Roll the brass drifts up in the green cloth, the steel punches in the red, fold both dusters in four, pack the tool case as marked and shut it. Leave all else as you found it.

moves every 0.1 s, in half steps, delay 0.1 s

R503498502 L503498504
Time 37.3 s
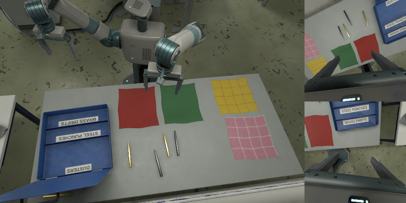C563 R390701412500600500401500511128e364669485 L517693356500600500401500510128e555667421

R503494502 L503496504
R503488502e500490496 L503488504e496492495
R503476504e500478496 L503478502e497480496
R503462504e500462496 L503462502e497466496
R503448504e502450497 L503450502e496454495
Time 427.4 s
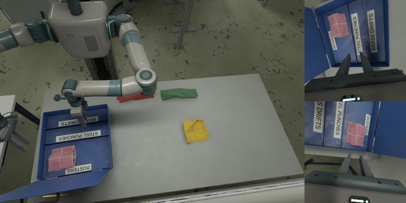C563 R342756302527590467514462409034e265685386 L419753339499597477485522596038e504687368

R439480457497498489500 L616476567514502496500
R442480456497498489500e488510514 L616474567514502496500
R440480455497498489500e493506508 L619474566514502496503
R440480455497500489500 L619474566513502498500
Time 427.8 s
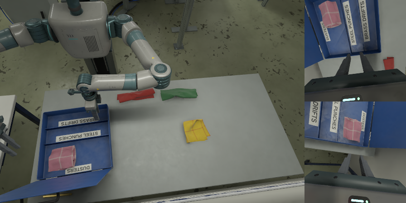C563 R333753295533588466513460409034e262686388 L436749349500599484487516598038e520684376

R442480456497500489500 L614476566513502498500
R452482464497500489500 L599478557513502498500
R462486474 L577484547
R477492485 L550488530
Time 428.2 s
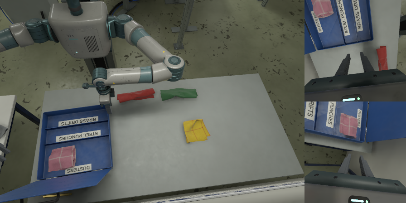C563 R325751289538586465511458410034e261688389 L452746357501599490488510599041e534683385

hold
R497498498498500499500 L511496509503500499500
hold
hold
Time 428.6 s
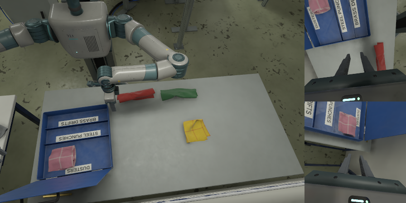C563 R323751288539585465511458410034e261688390 L455745359501600491488509599041e536683388

R501496503
hold
R497496505 B500500501
R491496509 L502500501 B501501503
R482498515500502500500 B502501506
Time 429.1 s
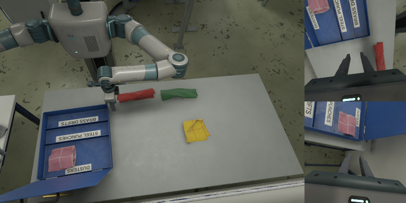C563 R323750288539585464511457410034e261689389 L456745360501600491488509599041e537683388

R473498519500504500500 B503501509
R464498523500506500500 B503501511
R454496529500506500500 B503502513
R444496535500508500500 B504502515
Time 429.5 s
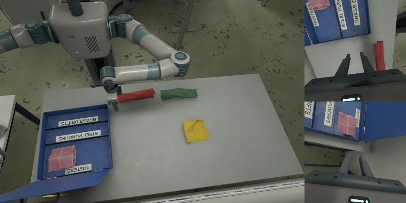C563 R324751287539585465511458410034e261689388 L460745360501600492485509598041e540683391

R438496541500508500500 B505502517
R432498544500510500500 B506502519
R424498547500510500500e461504561 B506503520
R419498551500512500500 B506503521
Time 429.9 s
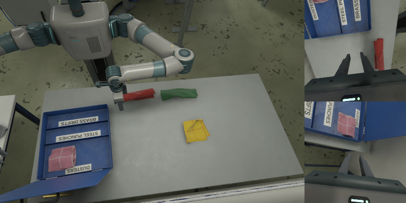C563 R325750286540585465512457410034e261691387 L467745361502600492480509598041e546683396

R412496554500512500500 L503498504 B506503523
R410496559502512501500 B506503524
R405496559502512501500 B507503525
R404498561502514501500 B507503524
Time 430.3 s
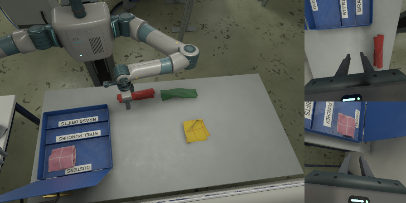C563 R326750287540585465512458410034e262693387 L476745363502600492473509596041e552683403

R402498560500514500500 B507503525
R402500560500514500500 B507503525
R404498561500514500500 B507503525
R405498559499512502500 B507503524
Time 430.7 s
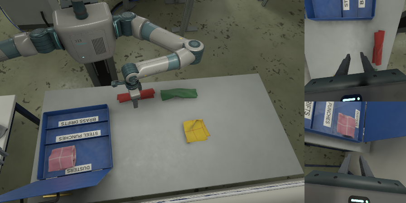C563 R326750286540585465512457410034e263697387 L486745366503600492466509594041e559683411

R409498557500512500500 B506503523
R412498554500512500500 B506503522
R416498552500512500500 B506503520
R423496548502510501500 B506502519
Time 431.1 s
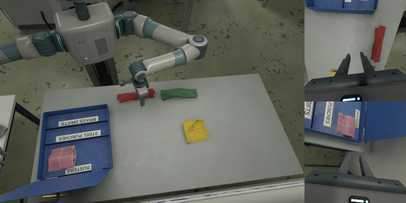C563 R325750287540585465512457410034e264701388 L495745369503600492461509591041e564683419

R430498543502510501500 B505502517
R436498540502508501500e484522549 B504502516
R443498537500508500500 B503502513
R453496531 B503501511
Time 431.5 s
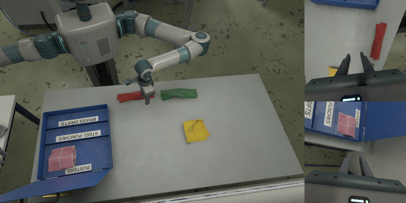C563 R325750287539585465511458410034e266704389 L501745371504600492456509590041e568683425

R462498527500506500500 B502501508
R471498518 B502501506
R482498513 B501501504
hold
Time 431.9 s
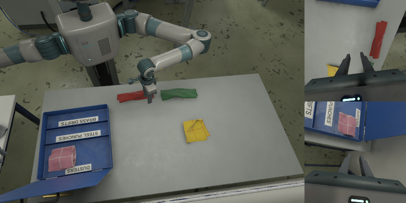C563 R323750288539585465511458410034e267706390 L503745372504600492455509589041e569683427

hold
hold
hold
hold
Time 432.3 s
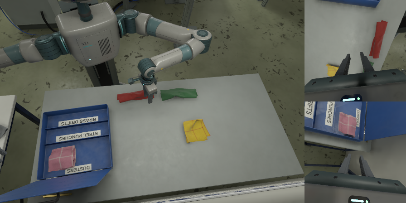C563 R323751288539585465511458410034e267706391 L503745372504600492455509589041e570683427

hold
R507502492502500497500
R512510479505498491500
R521520459507496483500
R527528444509494480500
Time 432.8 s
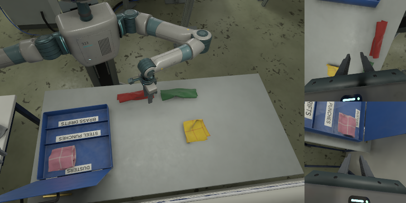C563 R324752285542584467510459409034e268705388 L503745373504600492455509589041e570683427

R530532434511494476500
R531534432512494475500
R532532431512494475500
R532532431510496474500
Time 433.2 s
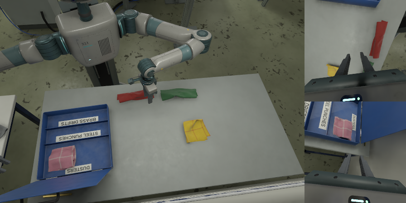C563 R329757275554580474509464407034e273701376 L503745372504600492455509589041e570683427

R535530433509496475500
R537532438509496475500
R537530445508498482500
R537528454506498485500
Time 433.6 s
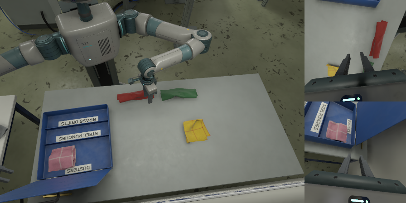C563 R334763265565573480507469405034e281698362 L503745372504600492455509589041e570683427

R539526462504500489500
R542524466503500490500
R543524469502500492500
R543524469502500492500
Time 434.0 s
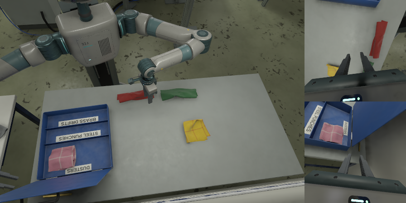C563 R340767259569570483505471404034e287699354 L503745372504600492455509589041e570683427

R543524469502500492500
R542524471504500493500e547526453 Le499502497
R543524472505500491500e550536452
R542524473505500491500e548540458
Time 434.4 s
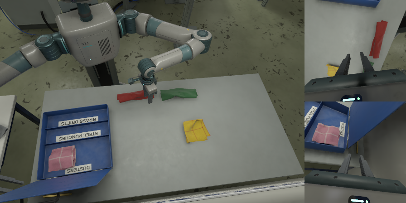C563 R346771254572567484504473404034e294702347 L503745372504600492455509589041e570683427

R536522477
R529516482501500494500
R519510490
hold
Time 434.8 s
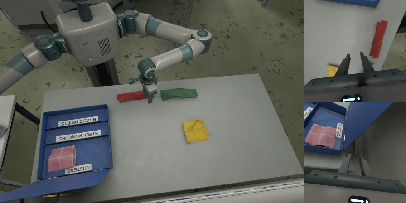C563 R351774250575565485504474403034e299706342 L503745372504600492455509589041e570683427

hold
hold
R501496503
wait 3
R508502502502502501500
R516508500506504501500e515514490
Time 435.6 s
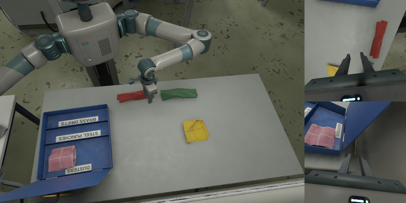C563 R352775250575565485503474404034e299706342 L503745372504600492455509589041e570683427

R529516498509506500500e520522484
R540524495512508500497e527532481
R545528493514510499500e530532483
R548528492514510499500e533534482
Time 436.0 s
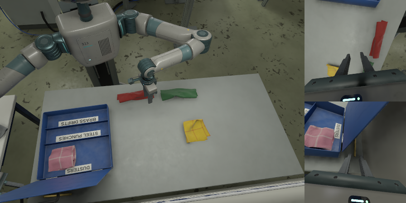C563 R356777249574565486501478402031e302710340 L503745372504600492455509589041e570683427

R547530494516512500500e534532480
R547530494513510501500e535534478
R544528495512510500500
R537526495509506500497
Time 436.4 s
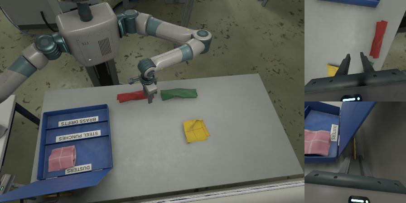C563 R363782247574566487495486401031e306714338 L503745372504600492455509589041e570683427

R534522496
R529520498
R526520499
R525518500
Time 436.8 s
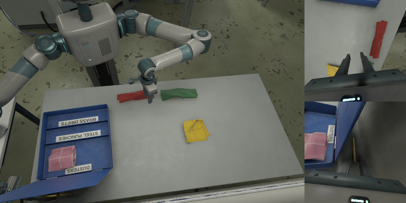C563 R368786246574567488493490401028e309717336 L503745372504600492455509589041e570683427

R521514500
R516510500
hold
hold
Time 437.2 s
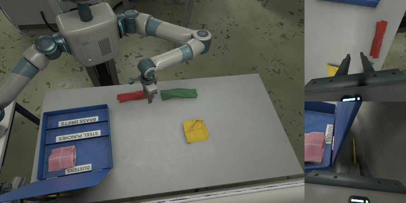C563 R370789246574567488493490401028e311718335 L503745372504600492455509589041e570683427

hold
R503498504
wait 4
R501500503
R501504503
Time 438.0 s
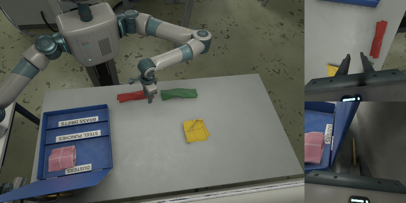C563 R371790246574567488493490401028e311718335 L503745372504600492455509589041e569683427

R501508503
R501510503
R501508503
R500506504e508516502
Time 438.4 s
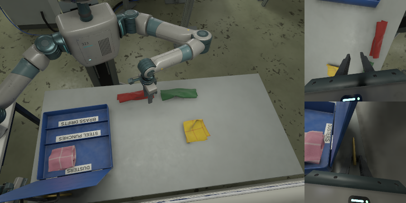C563 R371791246574567488493490401028e312719335 L503745372504600492455509589041e570683427

R501504503e510518499
R500504504e508518498
R501504503e511514497
R501502503e509510500
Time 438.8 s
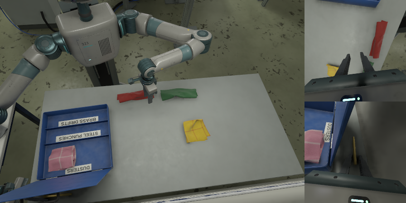C563 R371792246574567488493490401028e312721335 L503745372504600492455509589041e569683427

R501502503
R501504503
R501498503
hold
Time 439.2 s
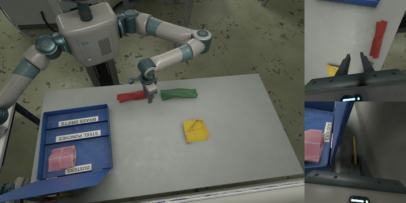C563 R371792246574566488493490401028e313722335 L503745373504600492455509589041e569683427

hold
hold
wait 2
R503498504500500500492
hold
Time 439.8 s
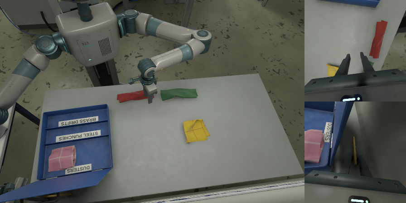C563 R371793246574567488493490401020e313722335 L503745372504600492455509589041e569683427

L501498503
hold
R503496504499500502480
hold
R501500503
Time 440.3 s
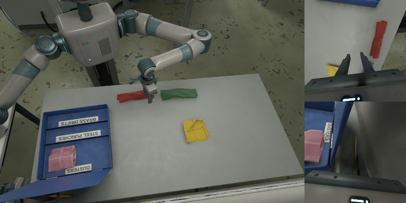C563 R371792246574567488493490401013e312722335 L503745372504600492455509589041e569683427

hold
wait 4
R501496503
R501492503
R501486503
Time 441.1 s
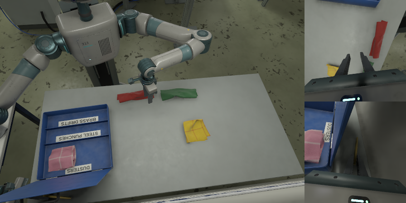C563 R371792246573567488493490401012e312722335 L503745372504600492455509589041e569683427

R501480503
R501476503
R500476504
R502480505
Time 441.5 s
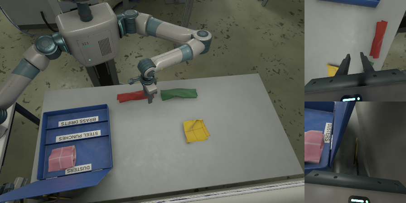C563 R371790246573567488493490401011e311720336 L503745372504600492455509589041e570683427

hold
hold
hold
R501494503
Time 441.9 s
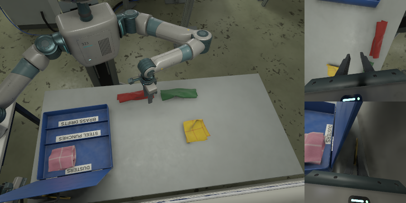C563 R371789246573567488493490401011e311720336 L503745372504600492455509589041e570683427

R501494503499500497500
hold
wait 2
R494494506500504500500
R487492507500506500500
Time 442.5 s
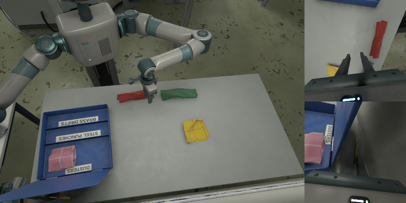C563 R371789246574566488493490401011e311720336 L503745372504600492455509589041e570683427

R475490511500510500500
R468488512500512500500
R460488514500514500500
R460486514498514499500
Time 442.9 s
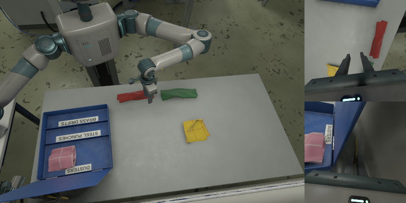C563 R367788247573567484488490401011e305718339 L503745372504600492455509589041e570683427

R459486516498514499500
R459486516499514497500
R458486518501516498500
R457486520501518498500
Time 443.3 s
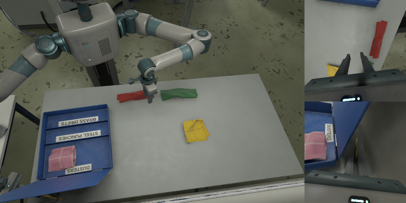C563 R361787249571567478480489403011e298716345 L503745372504600492455509589041e570683427

R456486521500520500500
R457486524500520500500
R456486526500522500500
R456486526500522500500
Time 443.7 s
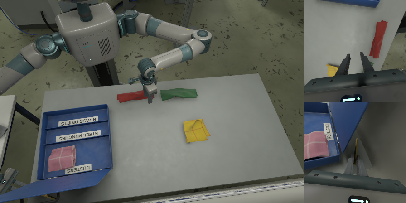C563 R354785251569567471470490405011e291712351 L503745372504600492455509589041e570683427

R456486526498522499500
R456486526498522499500
R457486528498522499500
R458484529501524498500
